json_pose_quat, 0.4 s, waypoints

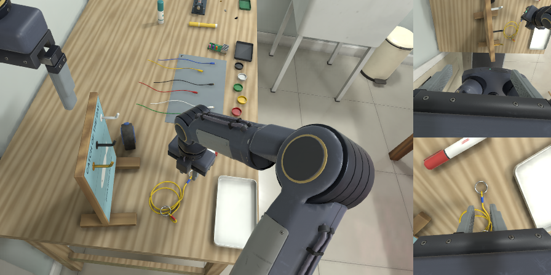R 489 -112 865, 0 -1 -100, -38 -92 1, 28. L 359 115 1269, 0 0 -100, 0 -100 0, 110. Camera 124 -135 1589, 56 -1 -83, 15 -98 11
{"right": {"position": [0.489, -0.112, 0.865], "rotation": [0.003, 0.981, -0.195, -0.001], "gripper": 0.028}, "left": {"position": [0.359, 0.115, 1.269], "rotation": [0.000, -1.000, 0.000, 0.001], "gripper": 0.110}}

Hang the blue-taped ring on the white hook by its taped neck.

{"right": {"position": [0.487, -0.114, 0.814], "rotation": [0.001, 0.982, -0.189, -0.002]}}
